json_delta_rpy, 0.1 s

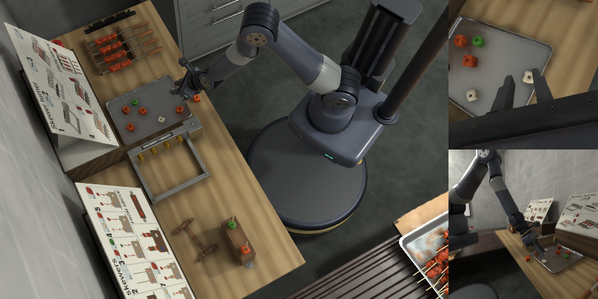R 289 -506 60, 19 -63 -75, -96 -28 -1, 30. Base. Camera 904 178 1621, -31 -23 -92, -62 78 2

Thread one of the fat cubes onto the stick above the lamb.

{"arm": {"position": {"x": -0.8, "y": -0.3, "z": -0.2}, "rotation": {"roll": 0.5, "pitch": 0.5, "yaw": 0.8}}}
